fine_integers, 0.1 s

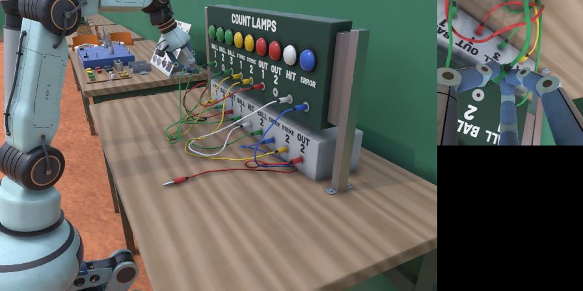R 505 212 190, 42 -2 -91, -8 100 -6, 4, tips 0 -21 145, 1 2 144, -8 1 148. Base. Camera 113 -923 473, 35 83 -43, 91 -41 -3
50510,21225,18986,-1278,27063,-530,430,0,-2082,14497,92,155,14431,-776,109,14754,0,0,0

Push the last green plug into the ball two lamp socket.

52288,21466,19081,-1397,27143,-475,3164,0,457,13083,-2832,-1649,11511,2939,-1706,11332,16,-1,1
